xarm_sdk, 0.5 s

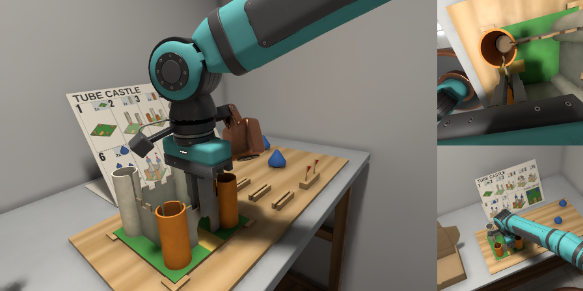R 534 114 82, 0 0 -100, 99 -14 0, 13. Camera 292 397 313, 54 -78 -32, -83 -55 -7
arm.set_servo_cartesian([533.7, 114.3, 82.2, -179.9, 0.1, 82.2])
arm.set_gripper_position(97)

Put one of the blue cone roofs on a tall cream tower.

arm.set_servo_cartesian([534.9, 82.6, 141.9, -179.9, 0.2, 82.2])
arm.set_gripper_position(434)
